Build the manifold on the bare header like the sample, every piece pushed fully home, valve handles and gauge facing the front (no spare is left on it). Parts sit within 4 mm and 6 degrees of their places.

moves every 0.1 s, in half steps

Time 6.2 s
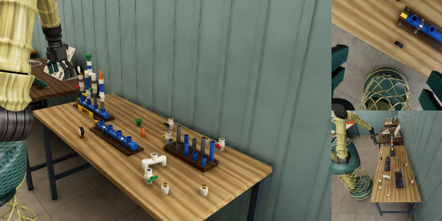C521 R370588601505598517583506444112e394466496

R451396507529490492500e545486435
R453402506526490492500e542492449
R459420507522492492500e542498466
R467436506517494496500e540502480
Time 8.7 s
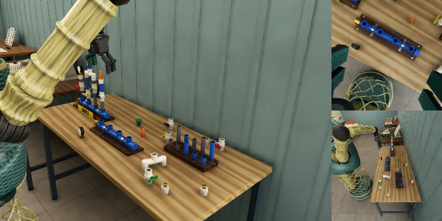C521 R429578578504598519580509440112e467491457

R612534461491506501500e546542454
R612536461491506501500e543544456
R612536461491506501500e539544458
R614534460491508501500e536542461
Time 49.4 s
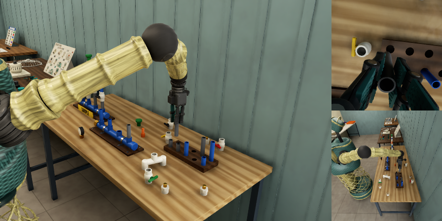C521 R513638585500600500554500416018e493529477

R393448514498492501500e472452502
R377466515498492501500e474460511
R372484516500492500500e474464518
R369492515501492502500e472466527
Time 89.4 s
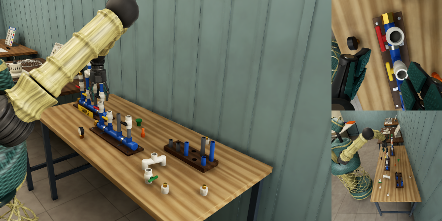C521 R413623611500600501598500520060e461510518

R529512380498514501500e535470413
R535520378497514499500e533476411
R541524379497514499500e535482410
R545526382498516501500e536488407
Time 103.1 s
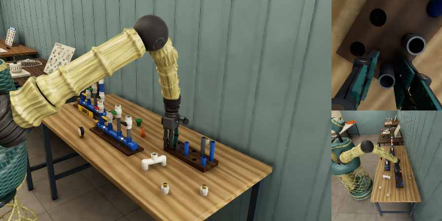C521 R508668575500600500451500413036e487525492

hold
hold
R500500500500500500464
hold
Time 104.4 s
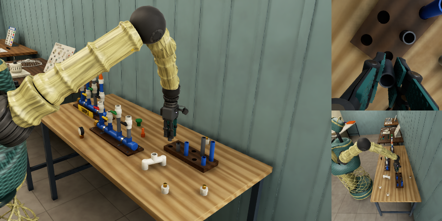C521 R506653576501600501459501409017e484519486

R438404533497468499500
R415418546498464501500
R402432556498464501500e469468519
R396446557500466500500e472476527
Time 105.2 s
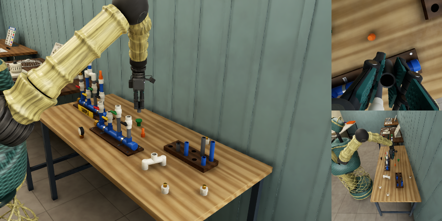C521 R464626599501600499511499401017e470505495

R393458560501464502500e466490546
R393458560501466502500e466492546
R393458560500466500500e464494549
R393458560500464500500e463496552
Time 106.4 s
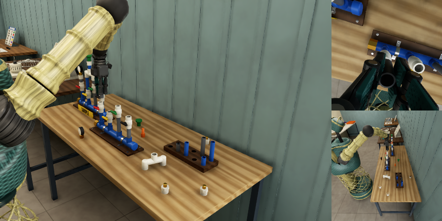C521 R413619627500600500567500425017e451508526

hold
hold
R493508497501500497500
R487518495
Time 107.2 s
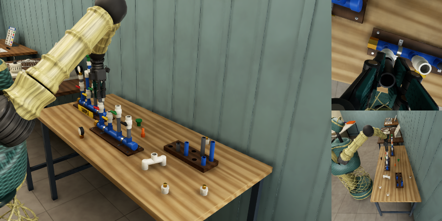C521 R410625626501600500567499425017e449508528

R498522501e506512508
R500526500e502512510
R500536500e501514512
R500546500e500518514
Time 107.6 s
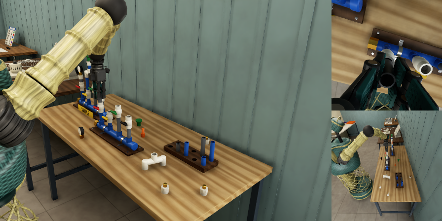C521 R410625626501600500567499425016e449509529

R500554500e501520516
R500558500e501520519
R500560500e501520519
R500558500e501520516
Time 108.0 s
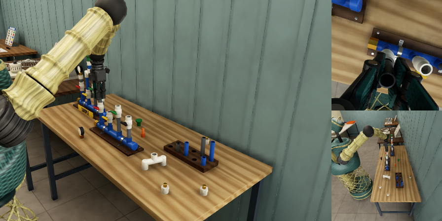C521 R410625626501600500567499425016e449509529

R500548500e501516512
R500538500e501510509
R500536500e501510509
Re501510509
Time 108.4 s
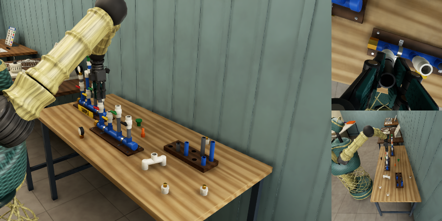C521 R410625626501600500567499425016e449509529

hold
hold
R500528500
R499516498
hold
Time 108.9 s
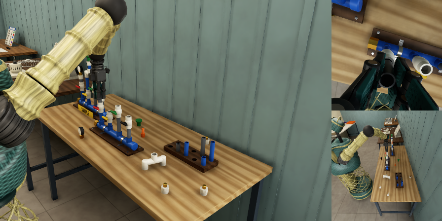C521 R410625626501600500567499425016e449509528

R499524498
R500532500
R498538501
hold
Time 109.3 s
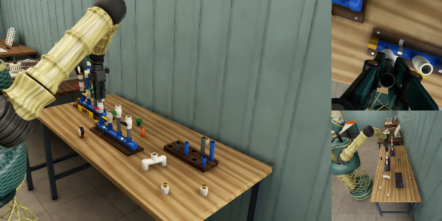C521 R410625626501600500567499425016e449509529

R500536500
R500526500
R500516500
R500512500
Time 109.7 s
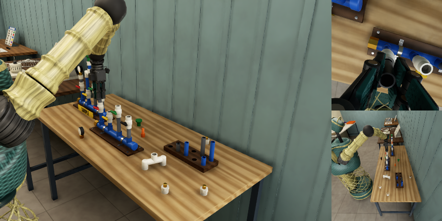C521 R410625626501600500567499425016e448509528

hold
hold
R500488500
R500476500
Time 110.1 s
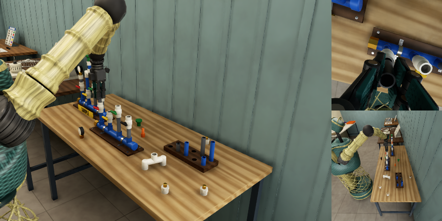C521 R410624626501600500567499425016e448508528

R504472502
R507480507
R511484509
R510486508
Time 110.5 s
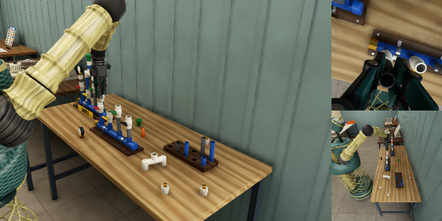C521 R412619627501600500567499425016e448506526

R505490504e507506500
R501496502e506506501
hold
hold
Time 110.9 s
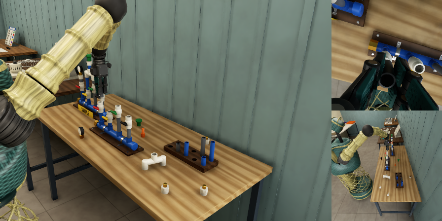C521 R412618628501600500567499425016e449507526

hold
hold
R500502500
R500502500
hold
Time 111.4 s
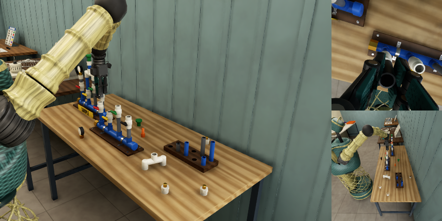C521 R412618628501600500567499425016e449507526

hold
R493510493
R485518486497500499500
R486520487
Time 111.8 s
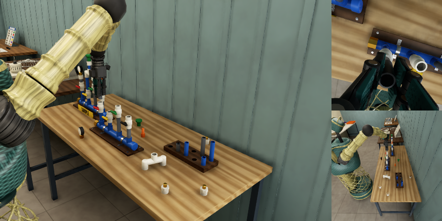C521 R410621626501600499567498425016e448507527

R491520494
R496520498
R499520498
R499522498
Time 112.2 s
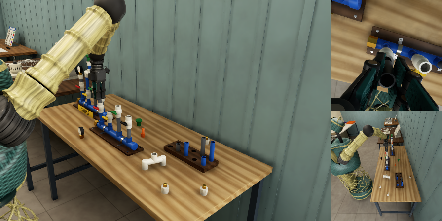C521 R410625625501600499567498425017e448508528

R500524500e504512509
R500532500e508518512
R501542502
R501550502
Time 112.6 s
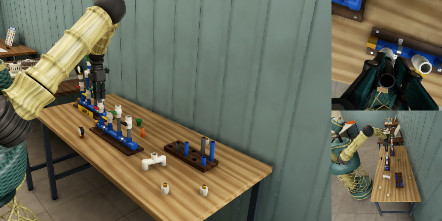C521 R410625625502600500566499425016e448508529

R501554502
R501556502
R501554502
R501546502
R500536500
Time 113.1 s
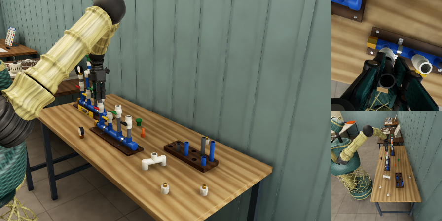C521 R410625625501600499566499425016e448508529

R500534500
hold
hold
R500526500
R500516500
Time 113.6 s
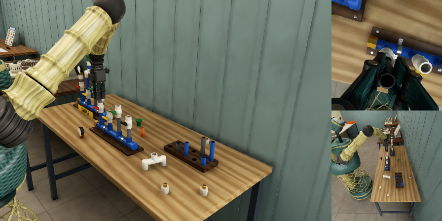C521 R410625625501600499566499425016e448508529

R500516500500500500500
R499524498
R499532498
R500538500
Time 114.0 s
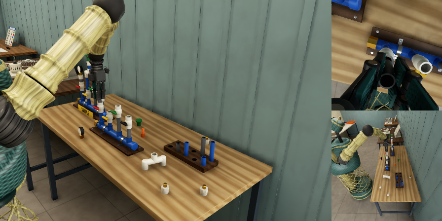C521 R410625625502600500566499425016e447507528

hold
R500536500
R500528500
R500516500
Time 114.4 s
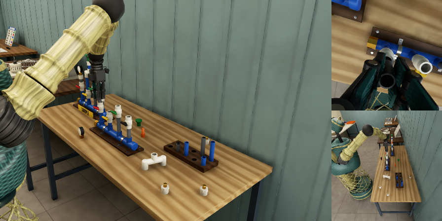C521 R410625625502600500566499425016e447507528

R500512500
hold
hold
R500488500
R500478500
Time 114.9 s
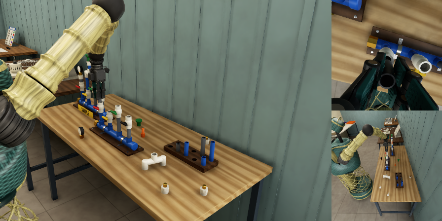C521 R410624626501600499567499425016e447507528

R505474504
R508480509498500501500
R511484512
R510488510498500501500
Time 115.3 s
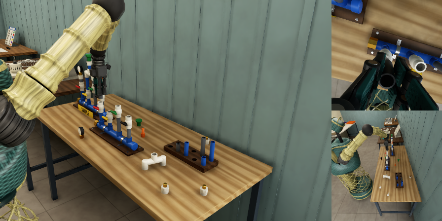C521 R412620627501600498567498425016e447506527

R505490507
R501496502
hold
hold
R494510495e506506501
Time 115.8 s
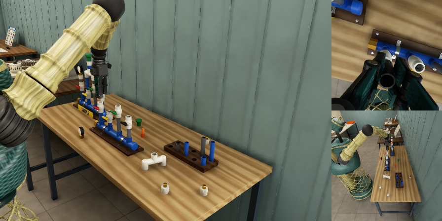C521 R412619628500600498566498425016e447506527

R488518489
R488522489
R491520494
R496520498
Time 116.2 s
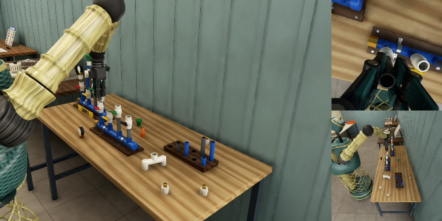C521 R410623626501600498566498425016e447507528

R500520500
R500522500
R500524500
R500532500
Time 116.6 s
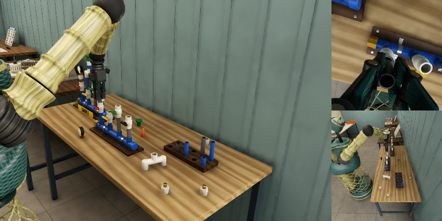C521 R410625626501600499566498425016e447508529

R500542500e508520512
R502550499
R502554499
R500556500
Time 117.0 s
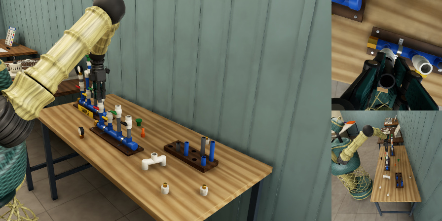C521 R410625626501600499566499425016e448508529

R500554500
R500546500
R502536499
R502534499
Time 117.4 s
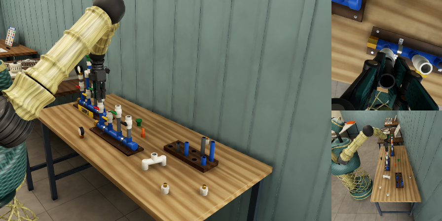C521 R410625626501600499566499425016e448508529

hold
hold
R500526500
R500516500500500500500
hold
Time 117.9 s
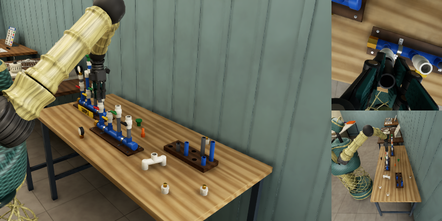C521 R410625626500600499566499425016e447508529

R500524500
R500534500
R500540500
hold
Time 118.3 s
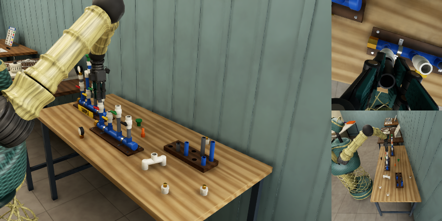C521 R410625626501600500566499425016e447508529

R500536500
R500526500
R500516500
R500512500
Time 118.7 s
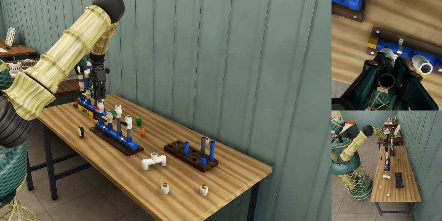C521 R410625626501600499566499425016e447507529

hold
hold
R500488500
R500476500
R502474503
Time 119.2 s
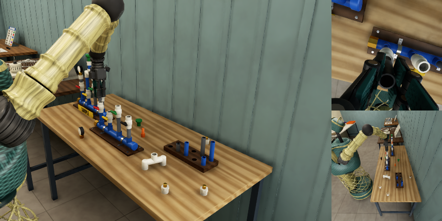C521 R410622626501600499566499425016e446506527

R507482507
R510484510498500501500
R510486510
R506490505
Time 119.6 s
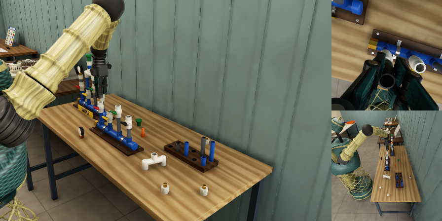C521 R412619628500600498566499425016e447506527

R501498502
Re506506501
hold
hold
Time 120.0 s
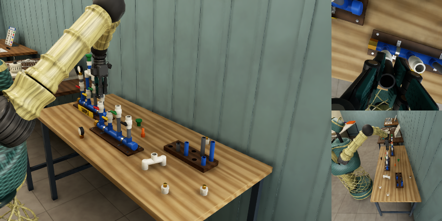C521 R412619628500600498566499425016e447506527

R493508493
R486518487
R489520488
R494518495
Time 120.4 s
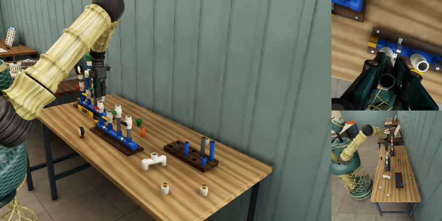C521 R410622626500600498566499425016e447506527

R496520498498500501500
R499522498
R500524500
R500524500
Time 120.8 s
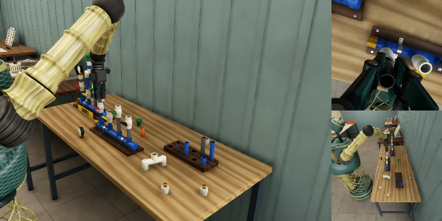C521 R410625626500600498566498425016e447508529

R500532500e504514509
R500542500e506518513
R500548500e503520515
R500554500e501520516
